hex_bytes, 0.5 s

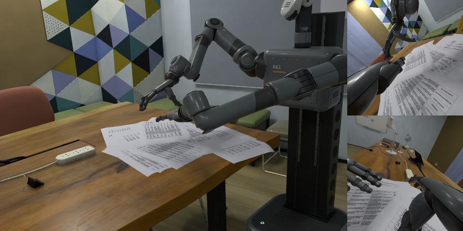R -70 372 1331, 4 94 -35, -94 -8 -33, 96, tips 17 -37 106, 32 130 107, 6 131 108, -21 131 104. L -9 423 1148, -14 96 24, 48 28 -83, 27, tips 57 -103 74, 33 -140 100, 6 -153 102, -22 -144 97. Camera 1258, -2 29 96, 100 7 0

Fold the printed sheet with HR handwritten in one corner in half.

7427CDA178008008000008008008008008008008008008008008008008048A5A25800800800B8C800800800800800800800800800800800800
